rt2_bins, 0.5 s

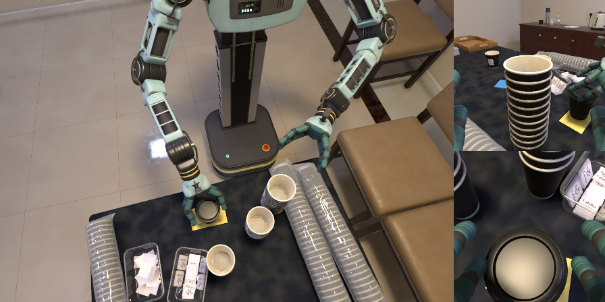R 599 -286 118, 68 17 -71, 24 -97 0, 87, tips 19 -52 131, 19 51 131, -19 47 132, -19 -47 132. L 533 18 258, 67 -74 -4, -74 -67 0, 112, tips 19 66 131, 19 -66 131, -19 -66 131, -19 66 131. Camera 809 -257 952, -43 9 -90, 22 97 -1

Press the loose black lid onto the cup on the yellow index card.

0 125 127 136 128 128 128 0 128 117 128 128 139 128 128 141 128 128 114 128 128 128 128 128 128 128 0 128 128 128 128 128 128 128 128 128 128 128 128
